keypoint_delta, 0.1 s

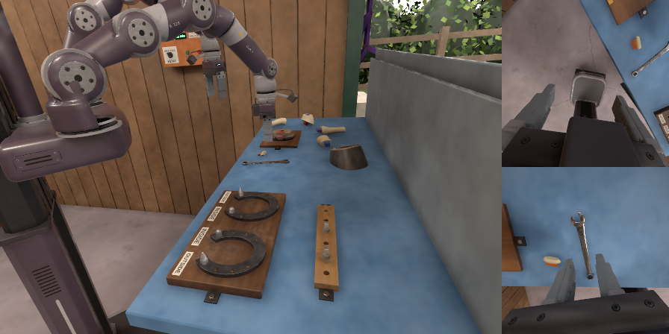R 38 287 900, 0 100 0, -4 0 -100, 34. L -146 153 1069, 0 100 0, 52 0 -85, 94. Base. Camera 390, -3 40 91, 100 8 0

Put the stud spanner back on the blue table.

R486464488500500513498500486 L500500500500500500500500500 B500500500
